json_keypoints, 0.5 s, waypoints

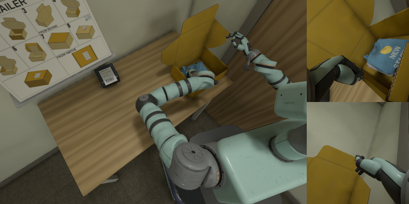R 534 -190 312, 69 52 -50, 63 -10 77, 0, tips 40 72 62, 17 68 105, 3 68 105. L 479 -9 131, 8 2 -100, -100 4 -7, 0, tips 13 -41 102, 18 -45 105, 4 -41 105. Base. Camera 66 353 897, 40 -14 -91, -28 -96 3
{"right": {"points": [451.2, -252.4, 372.2, 527.8, -189.2, 304.2, 540.5, -191.3, 319.5], "thumb": [40.4, 71.8, 61.8], "index": [17.4, 67.9, 105.0], "middle": [3.5, 67.8, 104.8]}, "left": {"points": [470.1, -11.6, 250.9, 469.2, -8.8, 130.5, 489.1, -9.7, 132.0], "thumb": [12.6, -40.5, 102.1], "index": [17.6, -45.0, 105.5], "middle": [3.7, -40.6, 105.0]}, "base": [0.0, 0.0, 0.000]}

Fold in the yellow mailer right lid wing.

{"right": {"points": [513.7, -151.2, 454.7, 612.8, -117.9, 394.9, 619.6, -112.1, 412.8], "thumb": [40.6, 72.1, 61.6], "middle": [3.4, 67.9, 104.8]}, "left": {"points": [470.9, -10.9, 247.7, 469.7, -7.9, 127.3, 489.7, -8.7, 128.8], "thumb": [14.1, -45.4, 100.6], "index": [17.3, -36.6, 102.3], "middle": [3.6, -38.4, 103.5]}, "base": [0.1, 0.0, 0.000]}
